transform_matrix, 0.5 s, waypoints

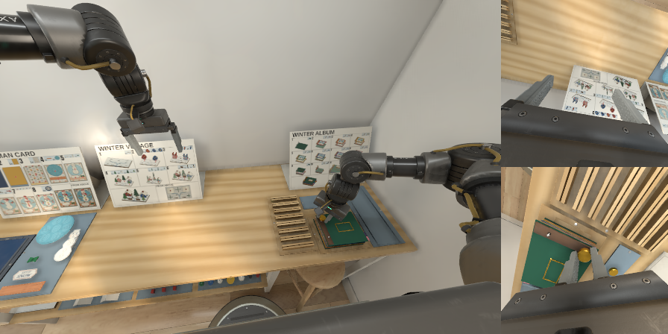R 421 -349 73, 0 0 -100, 77 64 0, 23. L 563 220 379, 0 0 -100, 0 100 0, 110. Base. Camera 131 -10 714, 69 -9 -72, -13 -99 0
right matrix: -0.639 0.769 0.002 0.421 0.769 0.639 0.001 -0.349 -0.001 0.002 -1.000 0.073; gripper: 0.023
left matrix: -1.000 0.000 -0.002 0.563 0.000 1.000 0.000 0.220 0.002 0.000 -1.000 0.379; gripper: 0.110
base: 0.000 0.000 0.000

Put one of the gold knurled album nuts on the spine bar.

right matrix: -0.639 0.770 0.003 0.420 0.770 0.639 0.001 -0.349 -0.001 0.003 -1.000 0.069; gripper: 0.000
left matrix: -1.000 0.000 0.000 0.563 0.000 1.000 0.000 0.219 0.000 0.000 -1.000 0.379
